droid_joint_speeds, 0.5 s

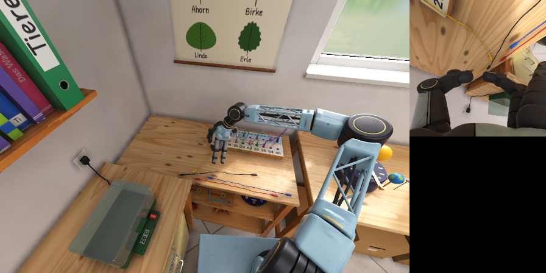R joints 44 77 81 109 116 -53 35, 680 207 186, -1 46 -89, -93 -33 -16, 17, tips 0 -21 157, 30 124 158, 0 19 160, -30 124 157. Torso joints 559. Base. Camera 21 207 932, 70 4 -72, 5 -100 0

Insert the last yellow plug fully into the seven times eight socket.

[-0.40, 0.29, -0.01, -0.37, 0.39, -0.55, -0.55, 0.89, 0.000, 0.000, 0.000, 0.000, 0.000, 0.000, 0.000, 0.000, 0.000, 0.000, 0.000, 0.000, 0.000, 0.000, 0.000, 0.000]
